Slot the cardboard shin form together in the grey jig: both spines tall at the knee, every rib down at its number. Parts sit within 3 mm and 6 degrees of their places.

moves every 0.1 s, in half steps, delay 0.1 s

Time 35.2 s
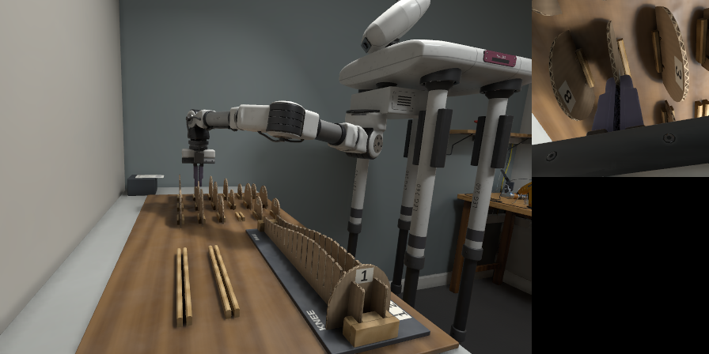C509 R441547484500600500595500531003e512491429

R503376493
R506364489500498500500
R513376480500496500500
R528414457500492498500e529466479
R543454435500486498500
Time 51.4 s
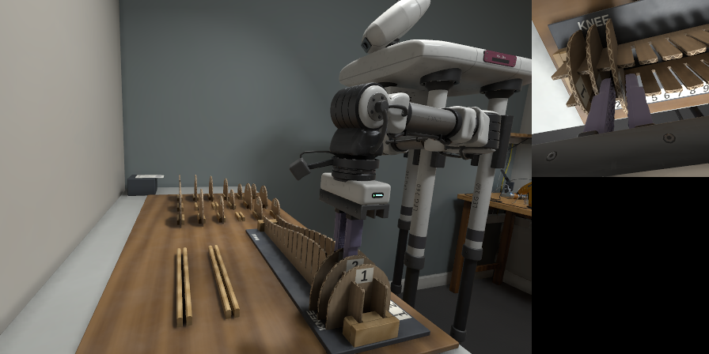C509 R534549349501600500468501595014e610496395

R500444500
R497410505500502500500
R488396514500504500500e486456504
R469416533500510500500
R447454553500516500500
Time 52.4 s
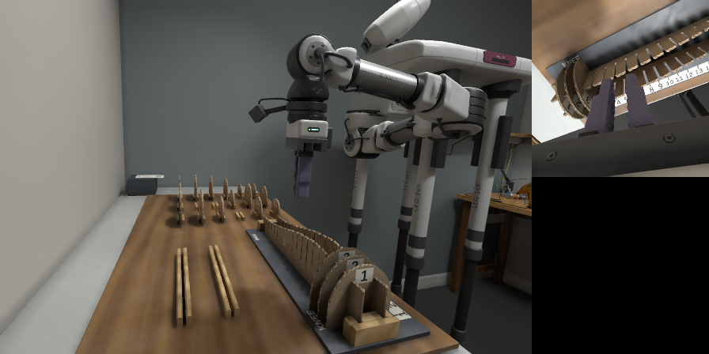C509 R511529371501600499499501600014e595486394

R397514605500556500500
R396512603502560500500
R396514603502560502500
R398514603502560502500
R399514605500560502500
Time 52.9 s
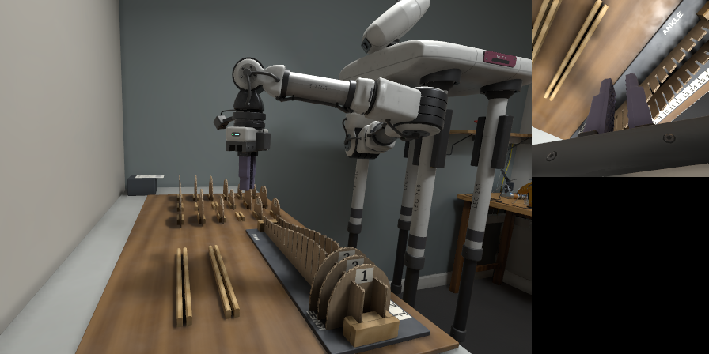C509 R486533397500600500547500588014e572488393

R396512603500560500500
R396514603500558500500
R396512603500554502500
R398512603500550502500
R400514600500544502500
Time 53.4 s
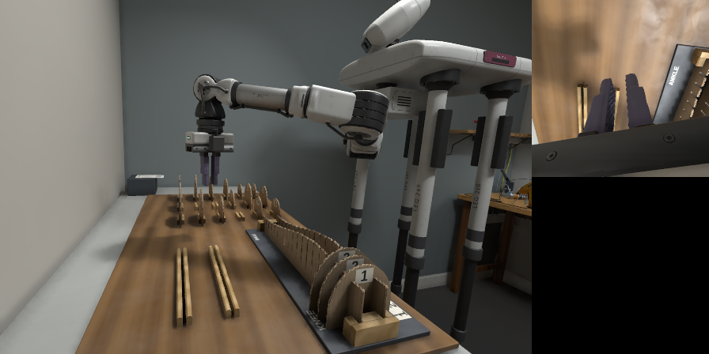C509 R460536423500600500584500555014e543489402

R404516598502538500500
R416518584502528502500
R432520569500518502500
R454522545
R474520526
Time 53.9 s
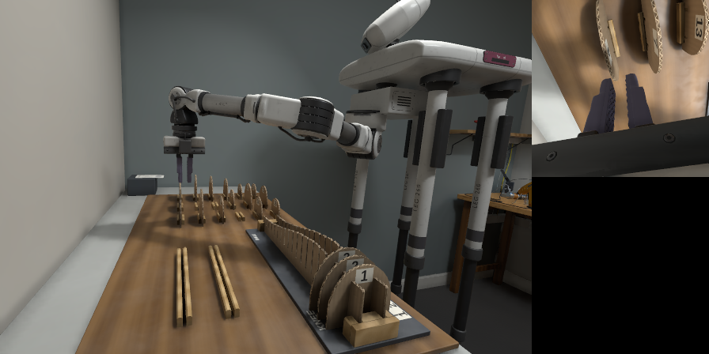C509 R439540444500600501595500531014e523492416

R489514510500500500500
R496506503
hold
hold
hold
hold
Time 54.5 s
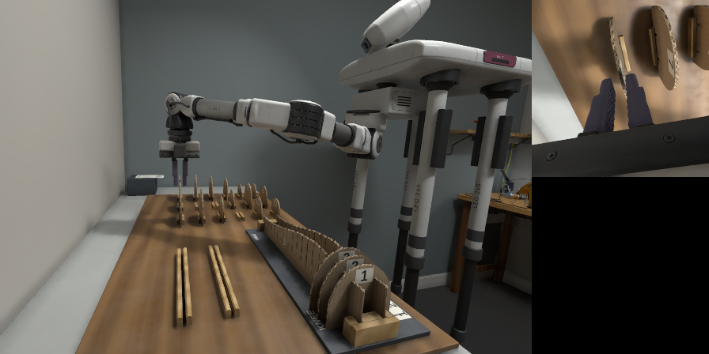C509 R437542446500600500595500531014e521493417

R502500498
hold
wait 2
R500516502
R500530502
R500538500498500500500
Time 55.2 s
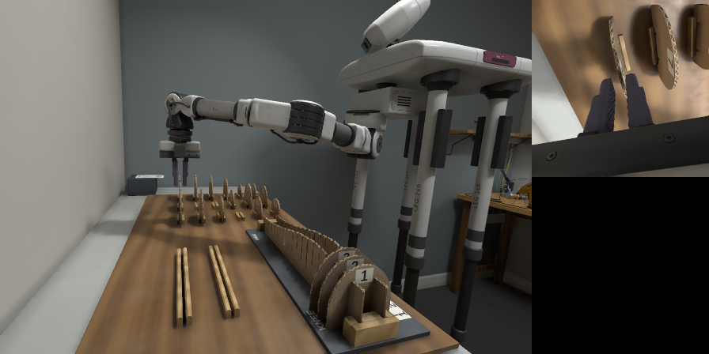C509 R437544446500600500595500531014e522494416

R500534500
R500524502
R500516500500500500486
hold
hold
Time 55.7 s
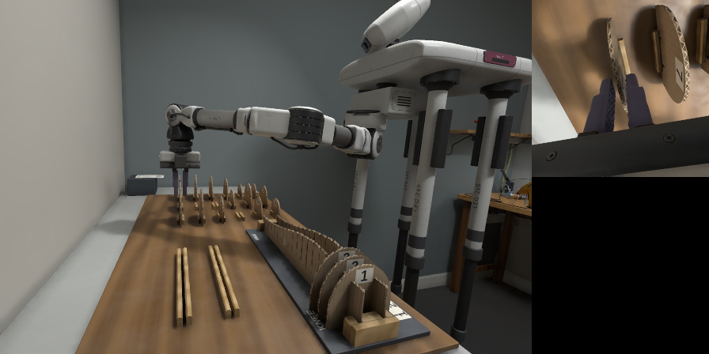C509 R437551446500600500595500531014e522497416

hold
hold
hold
R500496500
R500476500
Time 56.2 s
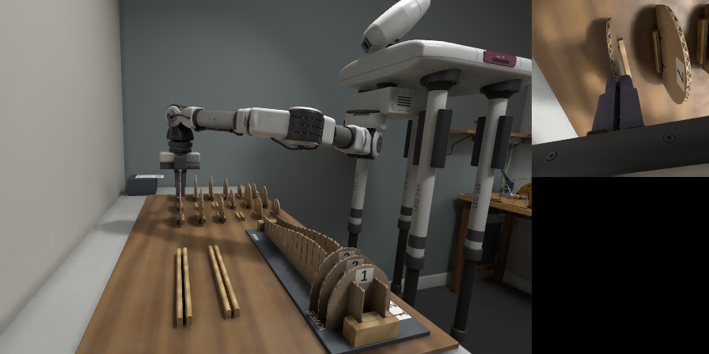C509 R437551446500600500595500531003e522497416

R502450500
R507420493500498500500
R519408481500494500500
R540426457500486500500
R565458437500478500500e567486449
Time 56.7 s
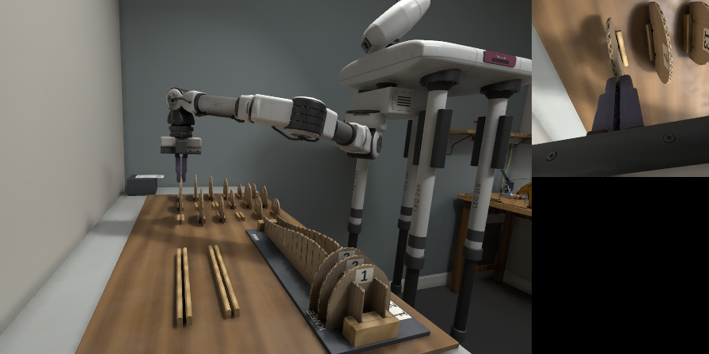C509 R440535444500600500594500533003e526488414

R585480418502468500500
R593486409502462500500
R599488404502454498500
R599488404500450498500
R599490404500446498500
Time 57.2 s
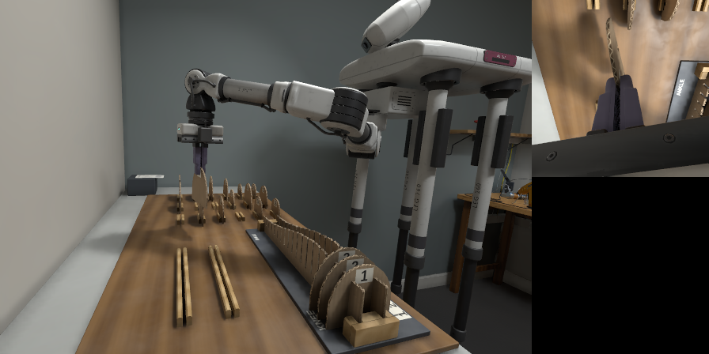C509 R461530423500600500579500561003e550487399

R599490404500444498500
R599488406500442500500
R599488404500440500500
R599488404500440500500
R597488404500442498500
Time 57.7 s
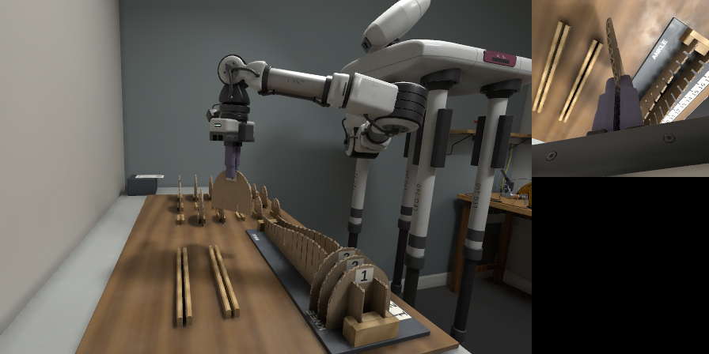C509 R486527399499600500540500592003e577485393

R597488406500444498500
R597488404500444498500
R599490404500448500500
R599490404500452500500
R595490407500458500500
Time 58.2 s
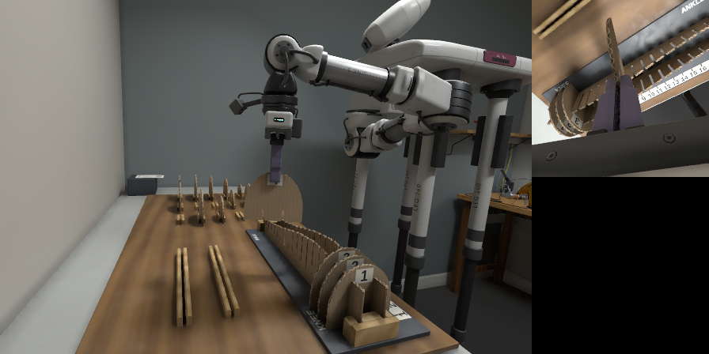C509 R510524375500600500494500600003e599483395

R590492411500464498500
R577498423500474498500
R563506438498484498500
R544512459498492500500
R527516476
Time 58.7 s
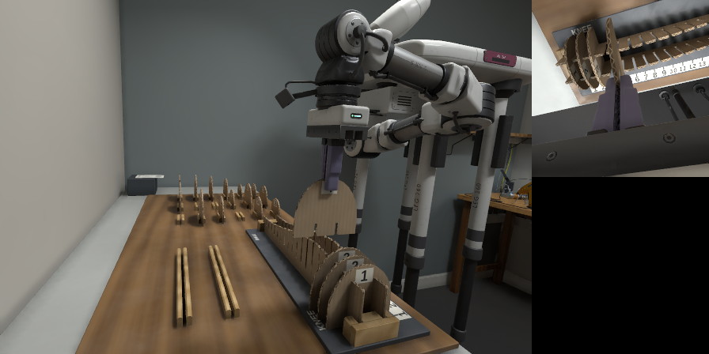C509 R530524356500600500470500595003e609483397

R510510488
hold
R500500500
hold
hold
R498510500502500500500
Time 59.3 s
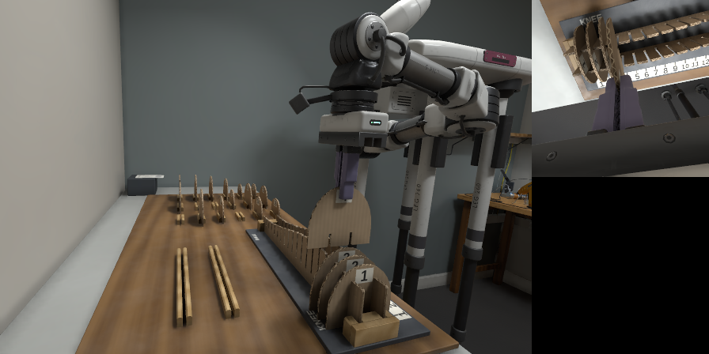C509 R532525354500600500469500595003e610484397

R498518500
R500524500
R502524500
R502528500
R500532500e501522496
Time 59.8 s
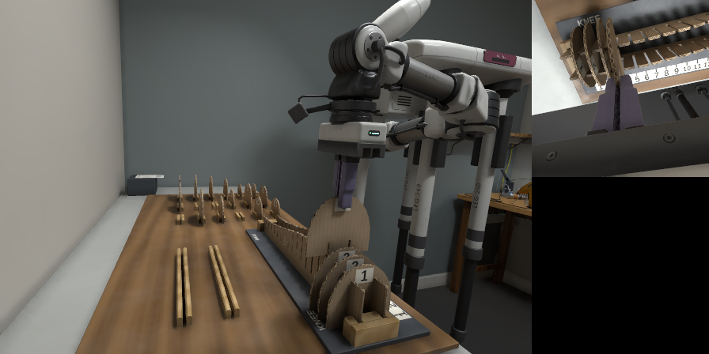C509 R532530354500600500469500595003e610487397

R500544500
R498554500
R500560500
R500560500
R500556500
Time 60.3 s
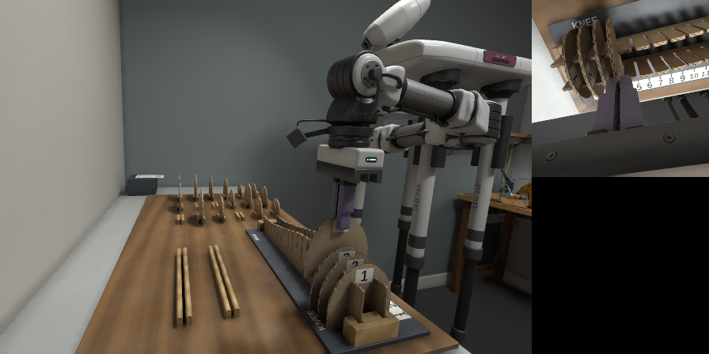C509 R532541354500600500469500595003e611493396

R498548500
R500538500
R500528500
hold
R500510500
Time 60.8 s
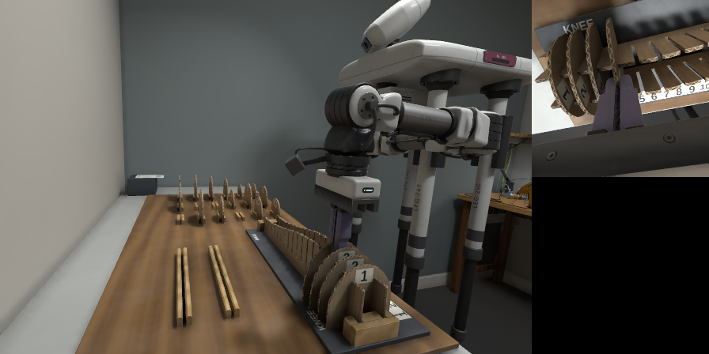C509 R532549354500600500469500595003e611497396

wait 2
R500506500
R500500500502500500511
hold
R500500500500500500500
hold
R500494500
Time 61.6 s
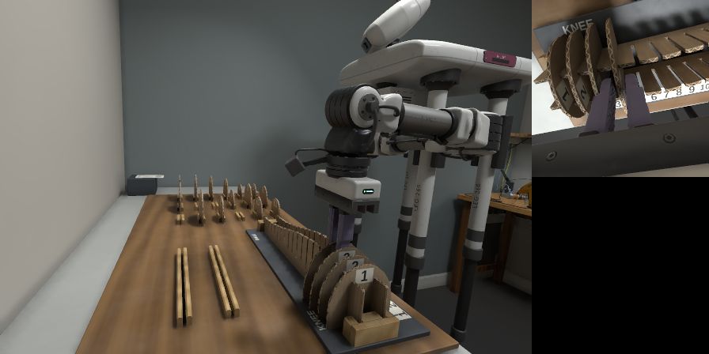C509 R532549354500600501469499595014e612497396

R500472500
R498444500
R495412507
R490396516500502500500
R476414540500506500500
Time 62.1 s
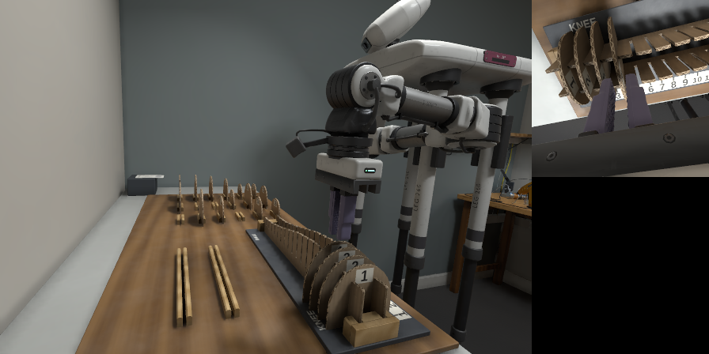C509 R532536355500600500469500595014e610489397

R459450565500512500500
R442486594502518500500
R432500610500524500500
R425508621500528500500
R424510623500532500500
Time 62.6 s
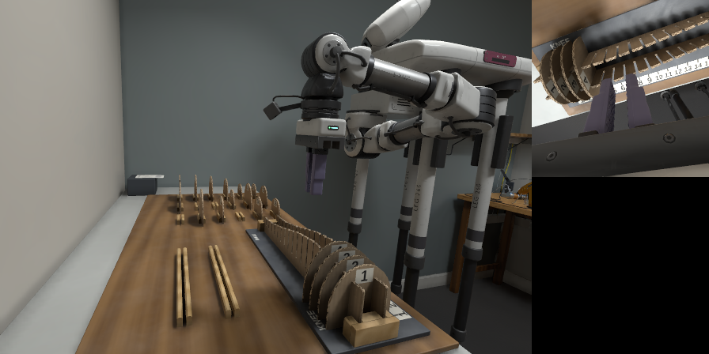C509 R519528375500600500483500599014e604484396

R422510623502534500500e437508485
R424510623502536500500e429506487
R423508621502538502500
R425508621500538502500
R423510621500540500500
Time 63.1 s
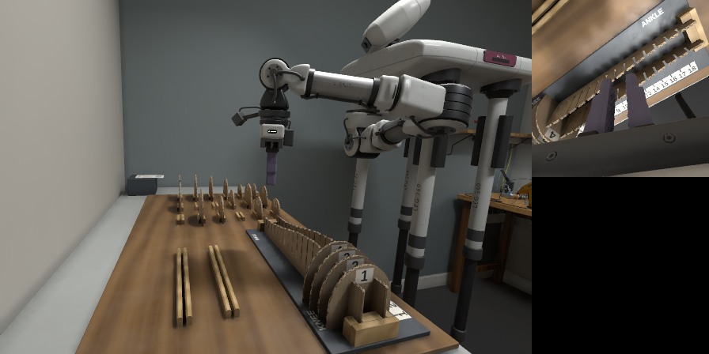C509 R500530405500600500513500599014e586485393

R424510623500542500500
R424510623502542500500
R425508621502542502500
R425508621500542502500
R423510621500542502500
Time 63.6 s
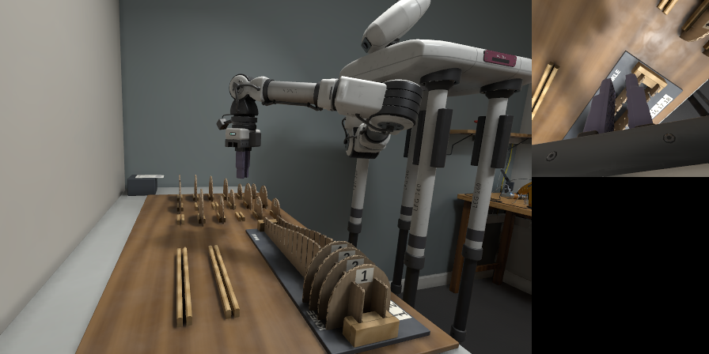C509 R481532436500600500548499588014e559484397

R423510621500542500500
R423510621500542500500
R423510621500540502500
R423510621500540502500
R423508621500538502500
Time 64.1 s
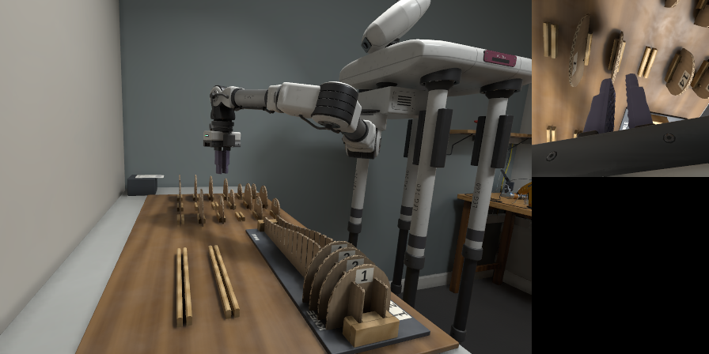C509 R462535466500600500575500566014e529485412

R425508621500536500500
R425510621500532502500
R423510621500530502500
R423512619500526502500
R428512612500522502500
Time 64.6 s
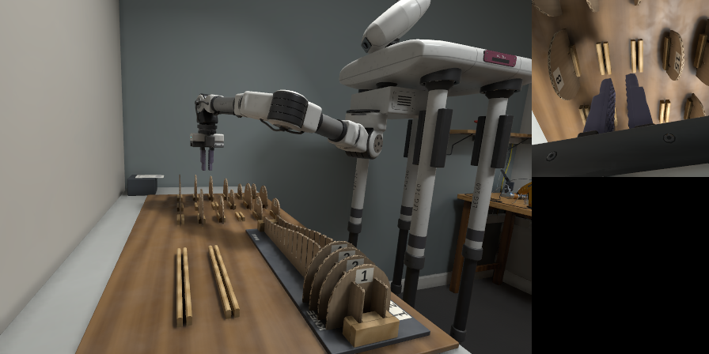C509 R443537496500600500591500541014e506487438

R438516596500516502500
R449516579500510502500
R463520552
R478520530
R489514510
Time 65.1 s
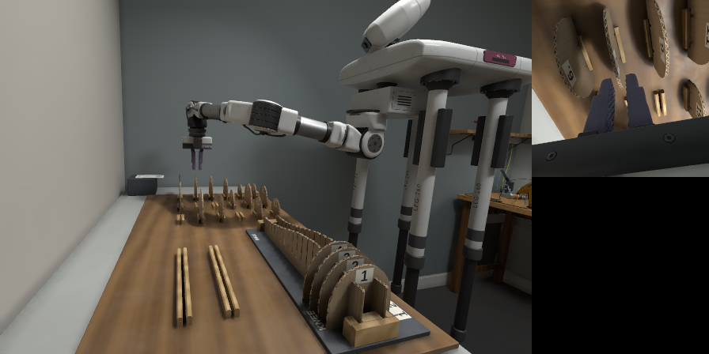C509 R431541517500600500595500531014e498490458

hold
hold
hold
R500514498
R500530498
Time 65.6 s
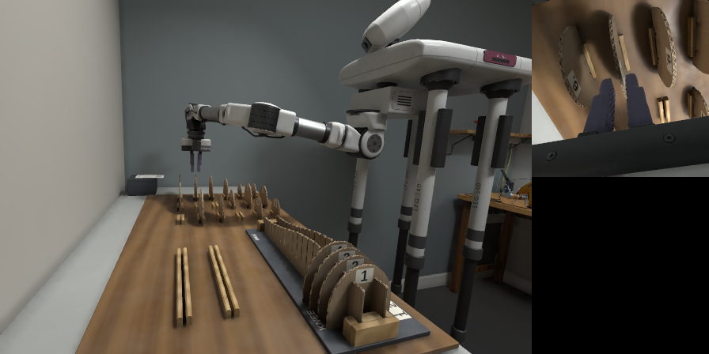C509 R430543518500600500595500531014e497491458

R500538498
R500534500
R500522500
R500514502500500500486
R500506500
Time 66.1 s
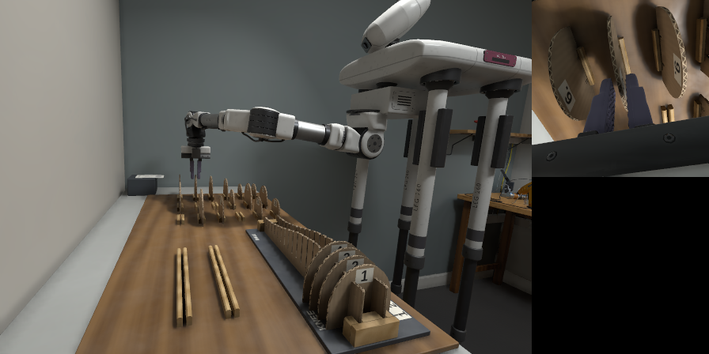C509 R430550517500600500595500531014e497494457

hold
hold
hold
hold
R500496500
R500474500
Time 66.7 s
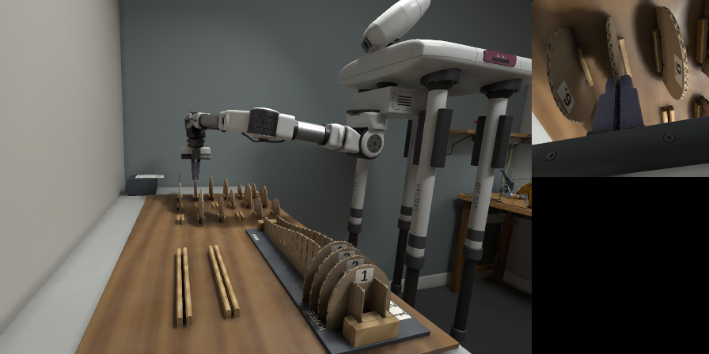C509 R430550517500600500595500531003e497494457

R502444498
R508414489
R520404471500496500500
R539428437500488500500
R558462406500482500500e545482398
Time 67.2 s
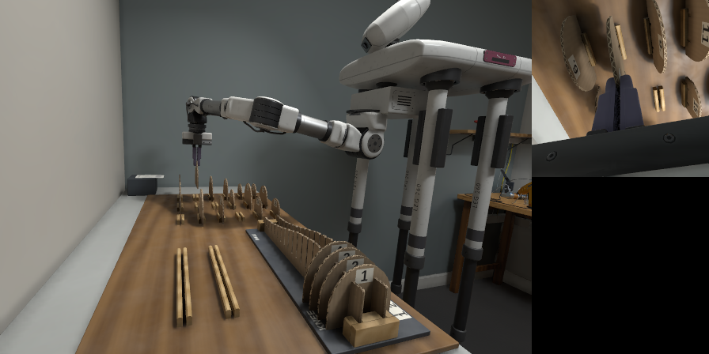C509 R434532512499600500594501535003e501485452

R573484384500476498500
R578488377502470498500
R580488376502466498500
R580488374500464498500
R580488374500462498500
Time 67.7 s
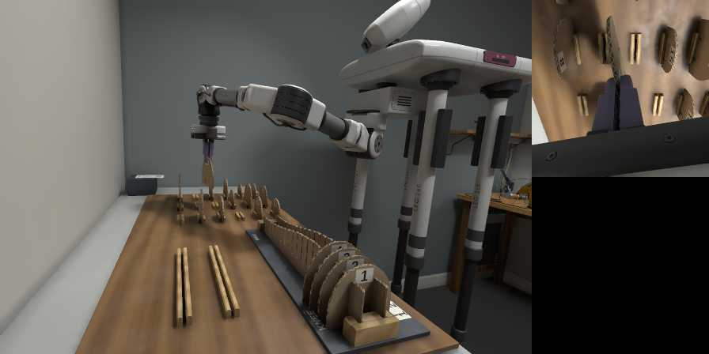C509 R452529482499600500582501557003e519482422

R580490374500460498500
R580490374500458498500
R580488374500456498500
R578488375500454498500
R578488377500454498500
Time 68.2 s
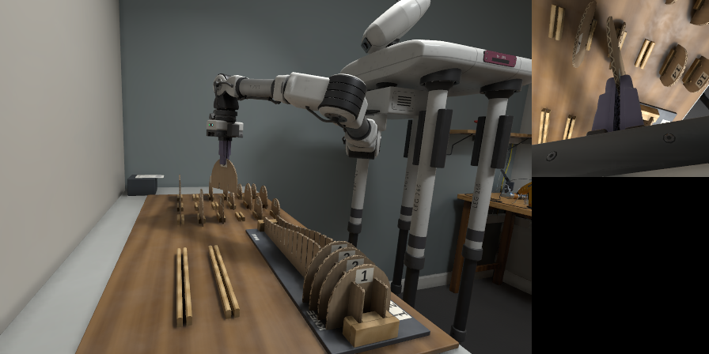C509 R472526451500600500557500582003e547480402

R578488377500454498500e619504458
R580488376500454500500
R580490374500456500500
R578490375500456498500
R578488377500458498500
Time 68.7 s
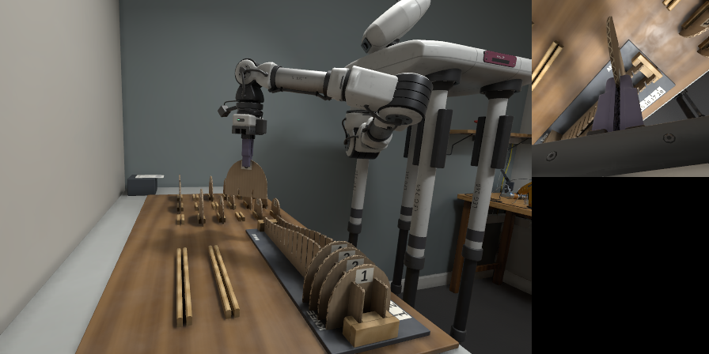C509 R492523420500600500521500598003e577481395

R576488377500458500500
R578488377500460500500
R578488375500462498500
R578488375500466498500
R578490377498468498500
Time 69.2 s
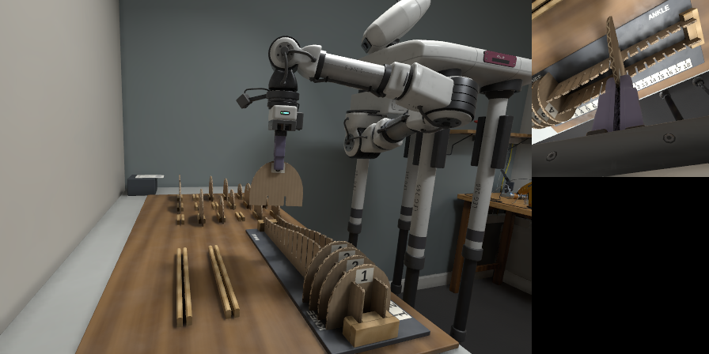C509 R511520389500600501487499599003e599481396

R579494379498472500500e555486516
R573498384498476500500e545478517
R563508397498484500500e530488512
R550520419498490500500
R531528449
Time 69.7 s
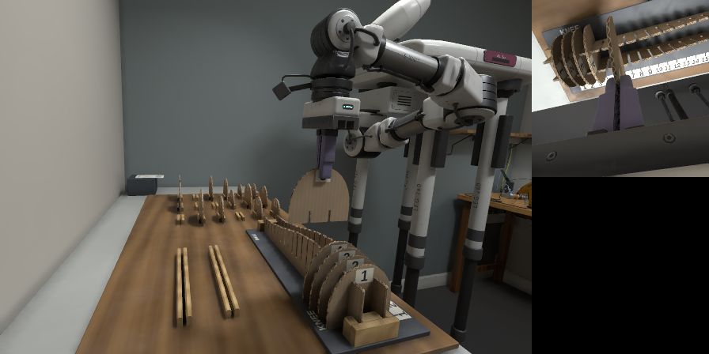C509 R528521362500600500469500595003e609480398

R516528473
R505518491500500498500
hold
hold
hold
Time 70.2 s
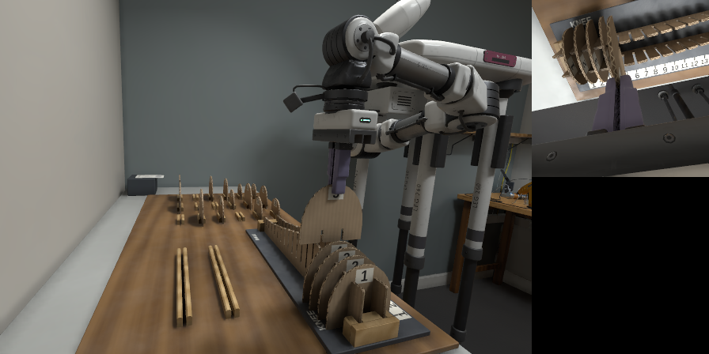C509 R531524359501600500469500595003e610482398

hold
hold
hold
R500502502
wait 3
R500502500
R500506500498500502500
R502510500
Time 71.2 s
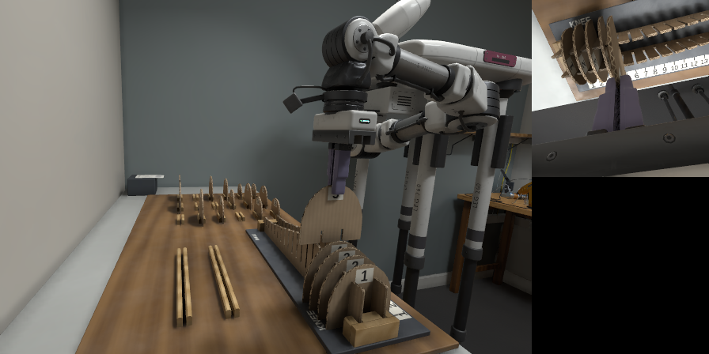C509 R531525359500600500469500595003e610482398

R502512500
R500512500498500500500
R500512500
R500512500
R502512500
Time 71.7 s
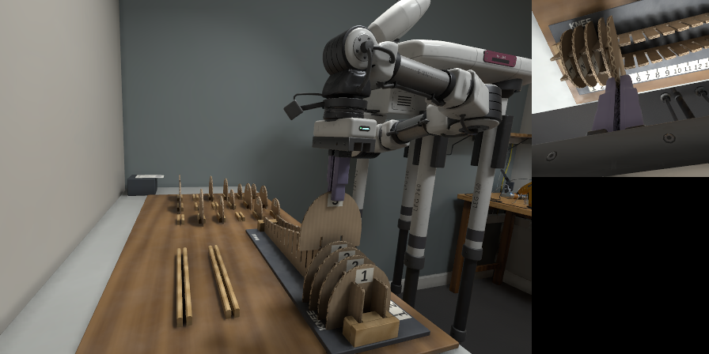C509 R531528359500600498469501595003e611483398

R500510500
hold
hold
hold
R498518498
R498534498
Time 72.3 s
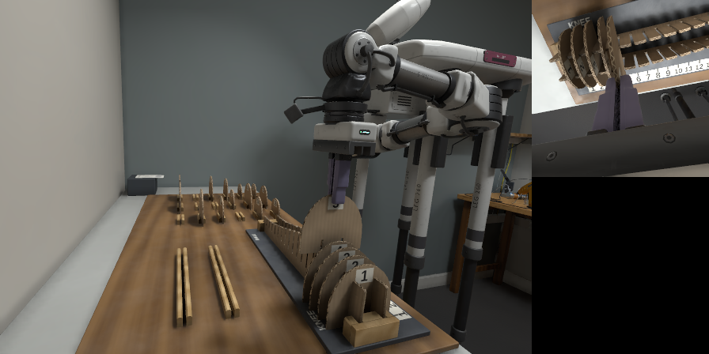C509 R531529359500600498469502595003e612484398

R498550500
R500558500
R500562500
R498560500
R498554500
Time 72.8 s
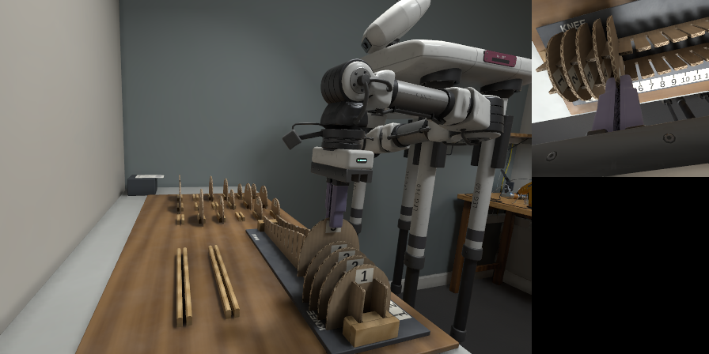C509 R531542359500600498469502595003e613490397

R498546500
R500536500
R500528500
hold
R500516500
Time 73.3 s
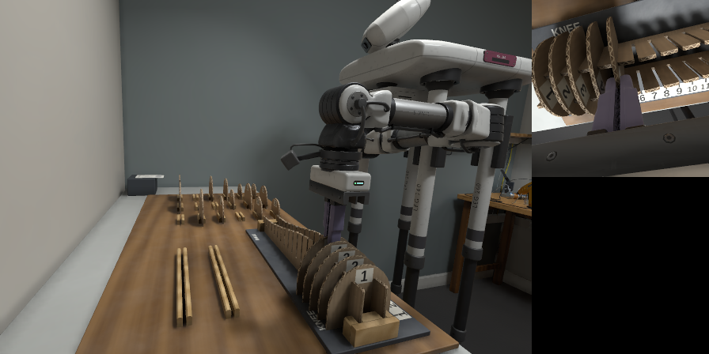C509 R531547359500600498469501595003e613493397

hold
hold
R500508500
R500502500500500500511
R500500500
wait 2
R500496498
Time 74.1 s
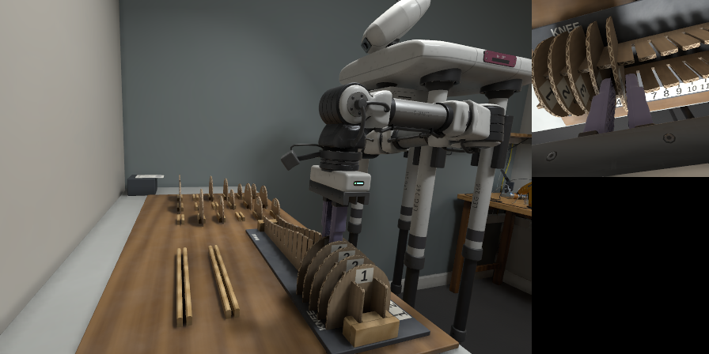C509 R531548359500600499469501595014e613493397

R500474498
R498448500
R492424511500502500500
R482420527500506500500
R458444557500512500500
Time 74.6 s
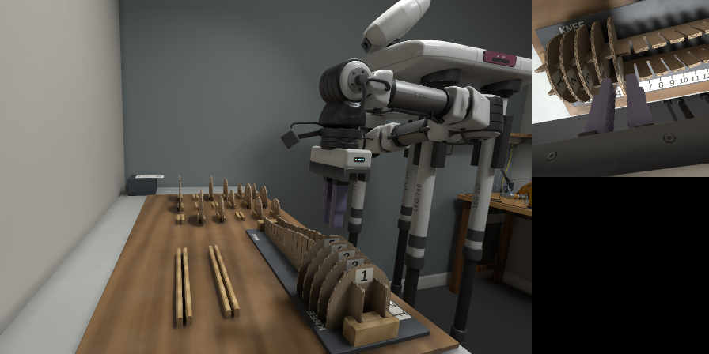C509 R529534361499600498470501595014e612486398

R438478582500516500500
R423500603500522500500
R417504608500526500500
R416504612502530500500
R416506612502532500500
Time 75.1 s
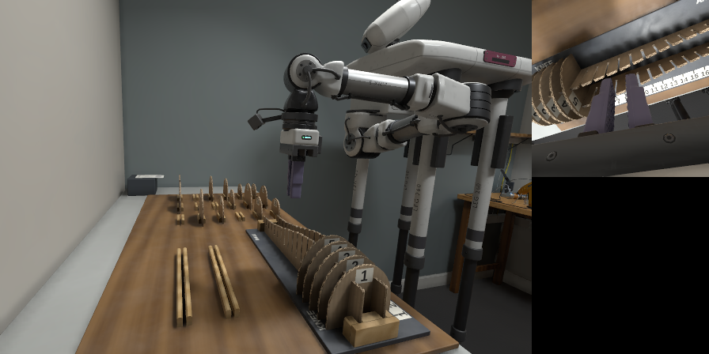C509 R511532385499600498489502599014e600483395

R418506612500534500500
R418506612500536500500
R416504612500538500500e404504494
R416506612502538500500
R416506610502540500500
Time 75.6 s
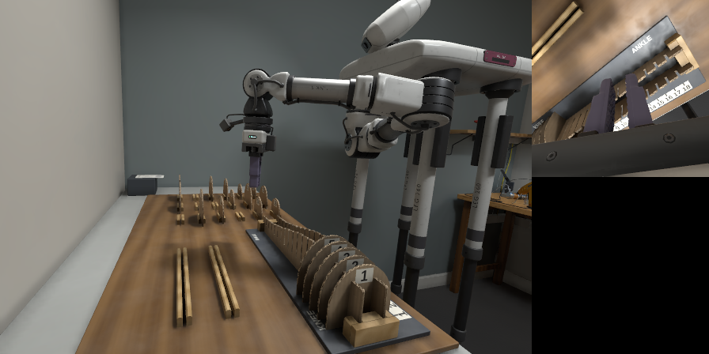C509 R490533413499600498521502598014e578483394

R418506610500540500500
R416504612500542500500
R416504612500542500500
R416504610502542502500
R418506610500542502500
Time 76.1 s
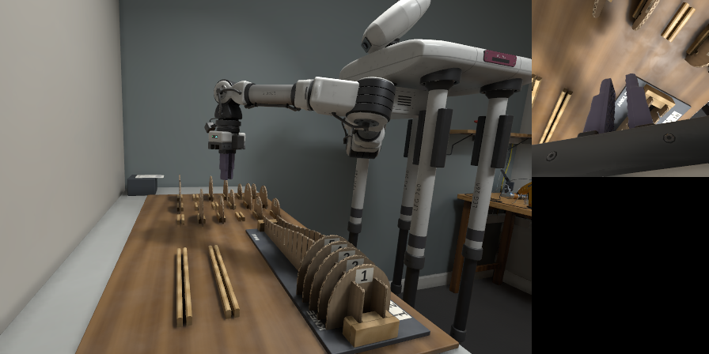C509 R469535441500600499554501584014e549483401

R418506610500540500500
R416506612500540500500
R416506612502538500500
R416506612500538502500
R416504610500536502500
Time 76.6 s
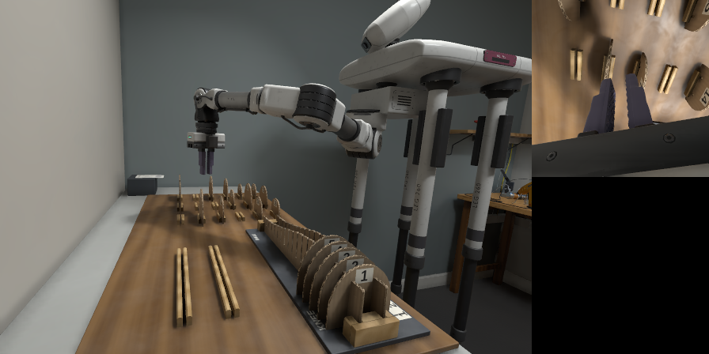C509 R448536469500600500579500561014e522485418

R416506610500534502500
R416506610500530500500
R416506610500528500500
R417506608500526502500
R422508601500522502500
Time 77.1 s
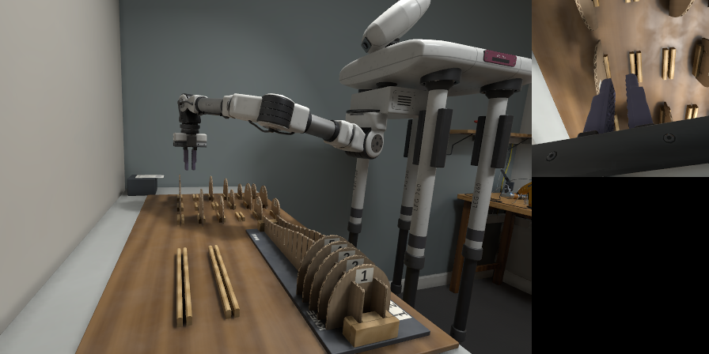C509 R428537497500600500592500538014e502487447

R432512587500516502500
R446516569
R462520544500504502500
R477518524
R489512510
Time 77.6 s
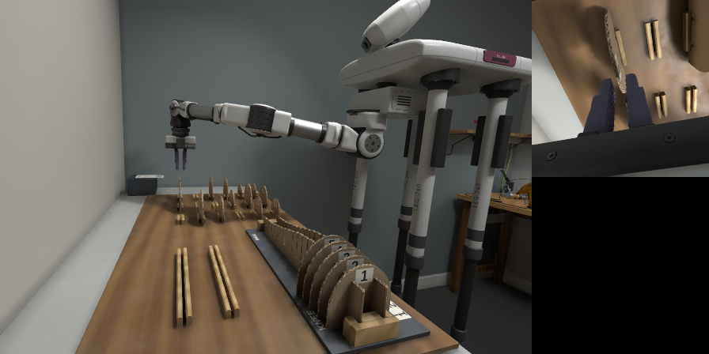C509 R416541512500600500595500530014e495491470

R496506503
hold
hold
hold
R498514500
R498530500500498498500
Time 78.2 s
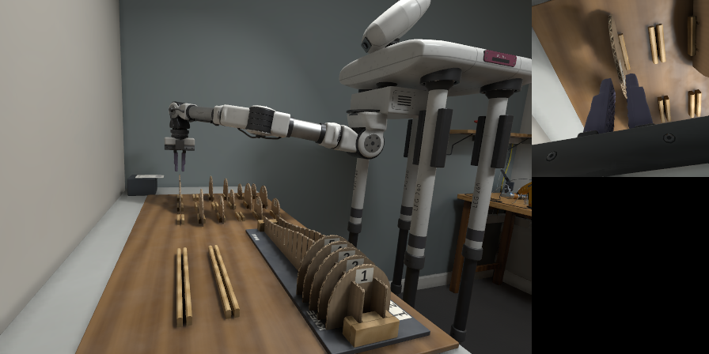C509 R415542513499600500595500531014e495492470

R500538500
R500532500
R500522498
R500516500500500500486
hold
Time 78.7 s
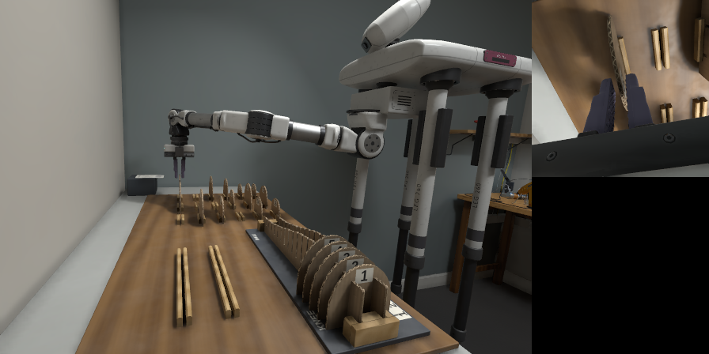C509 R415549513500600500595500532014e494496470

hold
hold
hold
hold
R500496500
R500474500
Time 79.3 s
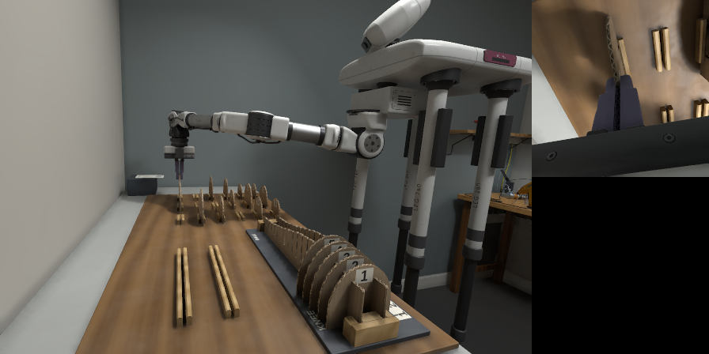C509 R415550513501600500595499531003e494496470

R500446498
R500408498
R501384496
R505370493498498500500
R512378484
